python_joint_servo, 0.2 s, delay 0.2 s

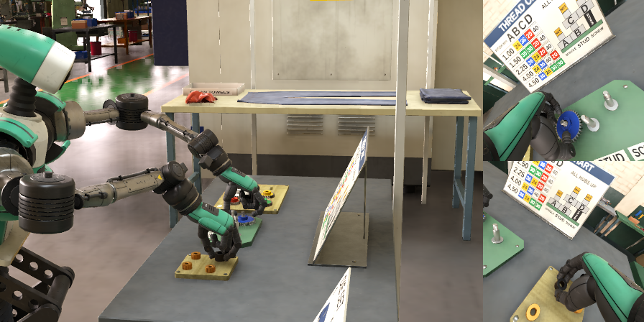R joints 103 65 -94 122 53 -63 77, 547 -175 34, 2 18 -98, 99 -11 0, 16, tips 15 32 124, 24 62 125, 6 63 125, -10 40 62, -21 40 56. L joints 108 42 -99 99 59 -59 60, 624 101 25, 0 -2 -100, -99 15 -1, 22, tips 17 -21 107, 16 -73 108, 6 -43 74, -10 -40 63, -21 -39 58. Torso joints 141. Camera 497 -1736 619, 6 97 -23, 100 -7 -2
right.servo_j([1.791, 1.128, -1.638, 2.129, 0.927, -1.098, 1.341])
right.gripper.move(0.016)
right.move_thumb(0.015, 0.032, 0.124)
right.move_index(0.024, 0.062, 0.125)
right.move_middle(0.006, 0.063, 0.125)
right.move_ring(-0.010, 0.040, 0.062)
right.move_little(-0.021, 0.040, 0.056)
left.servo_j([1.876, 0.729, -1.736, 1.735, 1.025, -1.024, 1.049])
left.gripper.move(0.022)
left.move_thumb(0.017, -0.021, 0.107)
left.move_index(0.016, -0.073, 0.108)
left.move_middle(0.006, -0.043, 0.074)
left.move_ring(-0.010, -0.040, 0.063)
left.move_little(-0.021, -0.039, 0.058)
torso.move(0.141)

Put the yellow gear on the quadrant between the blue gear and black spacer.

right.servo_j([1.870, 1.088, -1.553, 2.113, 1.074, -1.187, 1.245])
right.gripper.move(0.001)
right.move_thumb(0.016, 0.046, 0.119)
right.move_index(0.022, 0.053, 0.123)
right.move_middle(0.006, 0.054, 0.122)
right.move_ring(-0.010, 0.041, 0.058)
right.move_little(-0.021, 0.040, 0.053)
left.servo_j([1.909, 0.809, -1.674, 1.715, 1.125, -1.050, 0.972])
left.gripper.move(0.021)
left.move_thumb(0.017, -0.022, 0.106)
left.move_index(0.016, -0.072, 0.108)
left.move_middle(0.006, -0.044, 0.073)
left.move_ring(-0.010, -0.040, 0.066)
left.move_little(-0.021, -0.039, 0.060)
